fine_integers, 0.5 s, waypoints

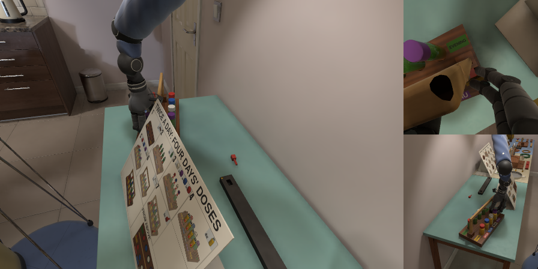R 582 -84 61, 11 -9 -99, -87 -50 -5, 3, tips 0 -13 176, 15 17 179, -15 8 176. Camera 337 -680 543, 51 59 -62, 79 -62 6
58233,-8407,6053,26896,-15643,2111,303,0,-1297,17560,1517,1743,17851,-1517,771,17553

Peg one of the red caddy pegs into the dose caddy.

58337,-8471,6037,26866,-15678,2111,1249,0,-1844,17541,1517,2220,17883,-1517,1103,17518
